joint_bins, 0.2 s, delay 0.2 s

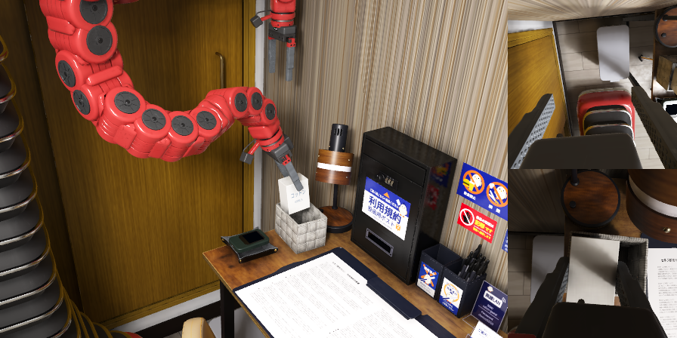R joints -20 2 25 26 34 -28 32, 601 -191 166, 44 -9 -89, -7 -100 6, 45. L joints 11 31 -15 2 2 -34 19, 706 52 385, 0 0 -100, 0 -100 0, 80. Torso joints 845. Camera -80 -1145 810, 45 77 -46, 87 -50 1

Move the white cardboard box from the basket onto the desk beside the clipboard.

162 129 131 131 155 126 106 136 128 128 128 128 128 128 128 255 128
